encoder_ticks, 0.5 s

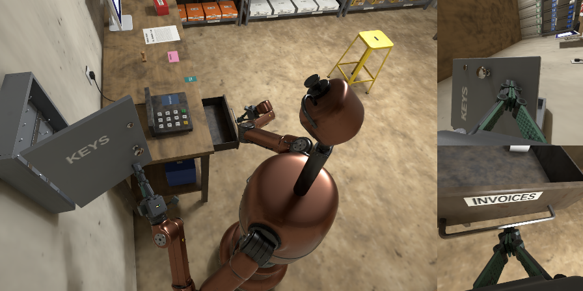R joints 63 18 129 80 150 90 -156, 560 -610 25, 59 21 -78, 66 -68 32, 0. L joints 16 49 5 137 9 -17 124, 557 283 679, 76 -43 50, 57 5 -82, 0. Torso joints 375. Camera 103 526 1528, 26 -49 -84, -85 -53 5
2770,2250,3519,2960,3760,3071,268,0,2225,2611,2102,3607,2147,1852,3454,0,375

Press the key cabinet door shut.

2853,2143,3523,2946,3757,2950,340,0,2482,2518,1938,3437,1971,1571,3411,0,375
